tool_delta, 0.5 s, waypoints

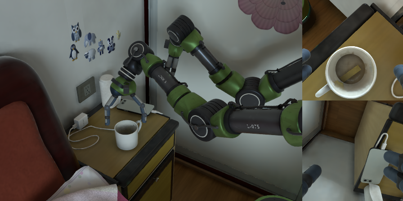R 74 663 1146, -17 98 7, -17 4 -98, 82, tips 0 -50 145, 12 49 146, -12 49 147. L -92 709 888, 6 89 -46, -99 0 -14, 110, tips 0 64 146, 12 -63 147, -12 -63 147. Camera 827, 0 58 82, 100 1 0

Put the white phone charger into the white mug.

R500500500500500500501t500500500i500501500m500500500 L475532495526450443461t500479500i500522500m500520500
